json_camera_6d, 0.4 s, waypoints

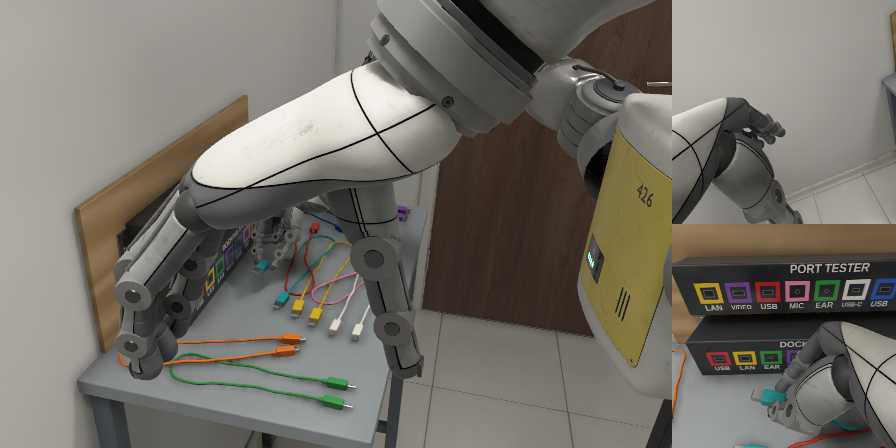R -121 60 1020, -32 94 -7, -86 -26 45, 4, tips 16 35 134, 18 62 135, 7 48 68, -11 47 60. L -26 57 302, -3 89 46, 100 7 -6, 104, tips 9 10 133, 25 -112 135, 6 -113 135, -11 -113 131. Base. Camera 585, 4 -89 -46
{"right": {"position": [-0.121, 0.060, 1.020], "rotation": [-0.404, -0.199, -0.893, -0.856, -0.261, 0.446], "gripper": 0.004, "thumb": [0.016, 0.035, 0.134], "index": [0.018, 0.062, 0.135], "middle": [0.007, 0.048, 0.068], "ring": [-0.011, 0.047, 0.060]}, "left": {"position": [-0.026, 0.057, 0.302], "rotation": [0.087, -0.452, 0.888, 0.996, 0.069, -0.062], "gripper": 0.104, "thumb": [0.009, 0.010, 0.133], "index": [0.025, -0.112, 0.135], "middle": [0.006, -0.113, 0.135], "ring": [-0.011, -0.113, 0.131]}, "base": [0.000, 0.000, 0.000]}

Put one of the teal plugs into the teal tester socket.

{"right": {"position": [-0.119, 0.014, 1.043], "rotation": [-0.594, -0.278, -0.755, -0.660, -0.368, 0.655], "gripper": 0.000, "thumb": [0.019, 0.054, 0.128], "index": [0.020, 0.044, 0.128], "middle": [0.007, 0.048, 0.068], "ring": [-0.011, 0.046, 0.060]}, "left": {"position": [-0.026, 0.057, 0.301], "rotation": [0.087, -0.452, 0.888, 0.996, 0.071, -0.061], "gripper": 0.104, "thumb": [0.009, 0.010, 0.133], "index": [0.025, -0.112, 0.135], "middle": [0.006, -0.113, 0.135], "ring": [-0.011, -0.113, 0.131]}, "base": [0.000, 0.000, 0.000]}
